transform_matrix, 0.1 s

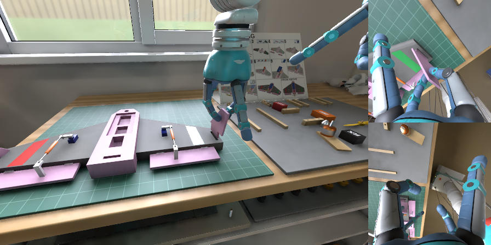R 404 -249 194, 1 2 -100, -91 41 0, 45, tips 0 -29 111, 93 0 111, 0 29 111, -95 0 110. L 467 -63 94, 2 -1 -100, 25 -97 2, 2, tips 0 8 123, 92 0 113, 0 -7 123, -92 0 113. Base. Head 2 28. Camera 168 4 232, 89 4 -46, 4 -100 0
right matrix: -0.413 -0.911 0.008 0.404 -0.911 0.413 0.016 -0.249 -0.018 0.000 -1.000 0.194; gripper: 0.045; thumb: 0.000 -0.029 0.111; index: 0.093 0.000 0.111; middle: 0.000 0.029 0.111; ring: -0.095 0.000 0.110
left matrix: 0.969 0.247 0.017 0.467 0.247 -0.969 -0.015 -0.063 0.013 0.019 -1.000 0.094; gripper: 0.002; thumb: 0.000 0.008 0.123; index: 0.092 0.000 0.113; middle: 0.000 -0.007 0.123; ring: -0.092 0.000 0.113
base: 0.000 0.000 0.000
head: 0.043 0.481

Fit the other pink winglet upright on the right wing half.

right matrix: -0.413 -0.911 0.008 0.404 -0.910 0.413 0.016 -0.249 -0.018 -0.001 -1.000 0.194; index: 0.096 0.000 0.108; middle: 0.000 0.030 0.111; ring: -0.096 0.000 0.109
left matrix: 0.968 0.248 0.025 0.466 0.249 -0.968 -0.023 -0.062 0.019 0.028 -0.999 0.084; gripper: 0.000; thumb: 0.000 0.007 0.122; middle: 0.000 -0.005 0.122; ring: -0.095 0.000 0.110
head: 0.041 0.481
